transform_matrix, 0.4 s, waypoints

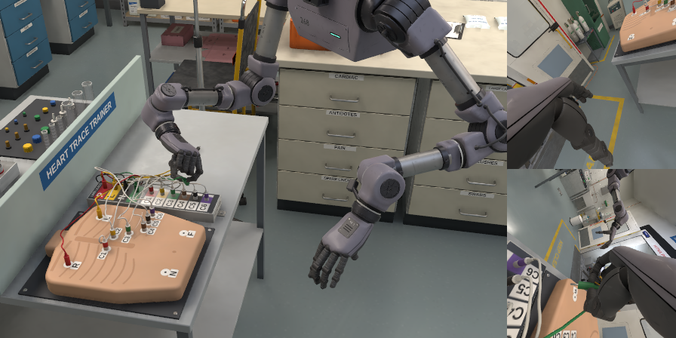R 459 -90 146, 39 45 -81, -46 85 25, 1, tips 15 34 108, 22 55 109, 5 45 63, -12 43 56, -28 40 51. L 329 383 140, 0 0 -100, -100 0 0, 96, tips 15 12 123, 26 -105 124, 5 -106 125, -16 -106 122, -40 -102 103. Base. Camera 1007 1070 1044, -46 -69 -56, -83 56 -1
right matrix: -0.801 -0.459 0.385 0.459 -0.273 0.852 0.446 -0.090 -0.533 0.252 -0.808 0.146; gripper: 0.001; thumb: 0.015 0.034 0.108; index: 0.022 0.055 0.109; middle: 0.005 0.045 0.063; ring: -0.012 0.043 0.056; little: -0.028 0.040 0.051
left matrix: 0.000 -1.000 0.000 0.329 -1.000 0.000 0.001 0.383 -0.001 0.000 -1.000 0.140; gripper: 0.096; thumb: 0.015 0.012 0.123; index: 0.026 -0.105 0.124; middle: 0.005 -0.106 0.125; ring: -0.016 -0.106 0.122; little: -0.040 -0.102 0.103
base: 0.000 0.000 0.000

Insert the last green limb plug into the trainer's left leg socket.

right matrix: -0.746 -0.510 0.429 0.500 -0.285 0.826 0.486 -0.033 -0.602 0.240 -0.762 0.141; gripper: 0.000; thumb: 0.017 0.046 0.103; index: 0.021 0.045 0.103; little: -0.027 0.040 0.051
left matrix: 0.000 -1.000 0.000 0.329 -1.000 0.000 0.000 0.383 0.000 0.000 -1.000 0.140
